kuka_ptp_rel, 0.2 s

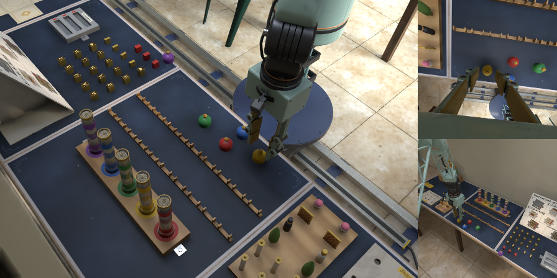R joints -30 50 111 -1 19 31, 656 362 70, 0 0 -100, -1 -100 0, 53. Torso joints 224. Base. Camera 1202 711 896, -43 -43 -79, -75 66 5

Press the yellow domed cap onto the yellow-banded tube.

PTP_REL {A1 0.01, A2 1.09, A3 -0.01, A4 -0.01, A5 -1.11, A6 0.00}
